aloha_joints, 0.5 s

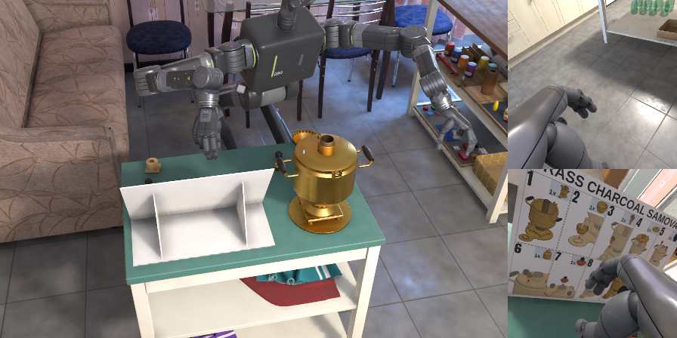R joints 116 85 -77 110 69 -88 63, 501 -472 911, 9 12 -99, 78 -63 0, 42, tips 15 18 124, 24 76 125, 6 75 125, -10 40 66, -21 39 59. L joints 118 32 -101 64 66 -64 93, 779 248 859, 27 -27 -92, -70 -71 0, 72, tips 15 -3 124, 24 -90 125, 6 -90 126, -10 -40 66, -21 -39 59. Torso joints 116. Base. Camera 1793 -1008 1975, -69 36 -63, 46 89 0
[2.057, 0.554, -1.768, 1.120, 1.160, -1.114, 1.620, 0.75, 0.015, -0.003, 0.124, 0.024, -0.090, 0.125, 0.006, -0.090, 0.126, -0.010, -0.040, 0.066, -0.021, -0.039, 0.059, 2.032, 1.492, -1.339, 1.929, 1.212, -1.535, 1.103, 0.44, 0.015, 0.018, 0.124, 0.024, 0.076, 0.125, 0.006, 0.075, 0.125, -0.010, 0.040, 0.066, -0.021, 0.039, 0.059, 0.116, 0.000, 0.000, 0.000]

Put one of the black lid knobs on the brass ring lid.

[2.061, 0.555, -1.767, 1.121, 1.161, -1.116, 1.618, 0.76, 0.015, -0.002, 0.125, 0.024, -0.090, 0.125, 0.006, -0.091, 0.126, -0.010, -0.040, 0.066, -0.021, -0.040, 0.059, 2.045, 1.809, -1.437, 1.933, 1.264, -1.356, 0.742, 0.43, 0.015, 0.018, 0.124, 0.024, 0.076, 0.125, 0.006, 0.075, 0.125, -0.010, 0.040, 0.066, -0.021, 0.039, 0.059, 0.115, 0.000, 0.000, 0.000]
